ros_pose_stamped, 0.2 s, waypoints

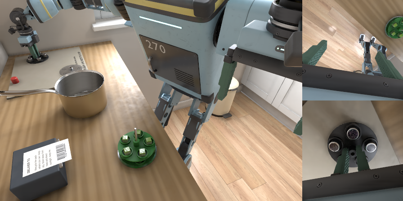R 335 -747 32, 0 0 -100, -71 -70 0, 17. L 343 369 303, 0 0 -100, 0 -100 0, 110. Base. Camera 626 392 506, -57 -52 -64, -67 74 -1
right_pose: {position: {x: 0.3353, y: -0.7474, z: 0.0321}, orientation: {x: 0.922, y: -0.387, z: -0.001, w: 0.001}}
right_gripper: {position: 0.0173}
left_pose: {position: {x: 0.3429, y: 0.3687, z: 0.3029}, orientation: {x: 1.000, y: 0.001, z: 0.001, w: 0.000}}
left_gripper: {position: 0.1100}
base: {forward: 0.0000, left: 0.0000, turn_left: 0.000}

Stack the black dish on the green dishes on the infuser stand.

right_pose: {position: {x: 0.3352, y: -0.7474, z: 0.0346}, orientation: {x: 0.922, y: -0.387, z: -0.001, w: 0.001}}
right_gripper: {position: 0.0142}
left_pose: {position: {x: 0.3429, y: 0.3686, z: 0.3029}, orientation: {x: 1.000, y: 0.001, z: 0.001, w: 0.000}}
base: {forward: -0.0001, left: 0.0001, turn_left: 0.000}
